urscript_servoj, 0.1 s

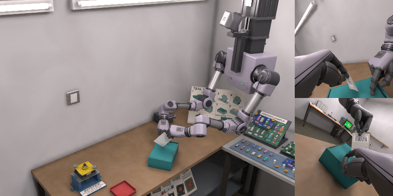R joints 23 -9 77 37 -77 -65, 567 -58 60, 10 21 -97, 40 88 24, 0, tips 32 78 95, 26 110 121, 5 40 64, -11 38 59, -27 36 54. L joints 18 -5 94 45 -63 -29, 607 68 176, 23 -55 -80, -76 41 -50, 0, tips 10 -46 122, 20 -44 123, 5 -45 63, -12 -42 56, -28 -41 51. Torso joints 602. Base. Camera 1342 1454 1119, -35 -84 -40, -93 38 2
servoj([0.3999, -0.1556, 1.3480, 0.6425, -1.3415, -1.1278]) # right
rq_move(255) # right
set_thumb([0.032, 0.078, 0.095]) # right
set_index([0.026, 0.110, 0.121]) # right
set_middle([0.005, 0.040, 0.064]) # right
set_ring([-0.011, 0.038, 0.059]) # right
set_little([-0.027, 0.036, 0.054]) # right
servoj([0.3198, -0.0960, 1.6478, 0.7903, -1.0973, -0.5120]) # left
rq_move(255) # left
set_thumb([0.010, -0.046, 0.122]) # left
set_index([0.020, -0.044, 0.123]) # left
set_middle([0.005, -0.045, 0.063]) # left
set_ring([-0.012, -0.042, 0.056]) # left
set_little([-0.028, -0.041, 0.051]) # left
set_torso([0.602])
set_base([0.000, 0.000, 0.0000])

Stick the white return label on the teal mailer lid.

servoj([0.3994, -0.1648, 1.3373, 0.6065, -1.3426, -1.1248]) # right
set_index([0.026, 0.101, 0.125]) # right
set_ring([-0.012, 0.037, 0.060]) # right
servoj([0.3194, -0.0971, 1.6533, 0.7878, -1.1013, -0.5067]) # left
set_thumb([0.016, -0.051, 0.121]) # left
set_index([0.020, -0.040, 0.121]) # left
set_ring([-0.012, -0.043, 0.056]) # left
set_base([0.000, 0.000, -0.0002])
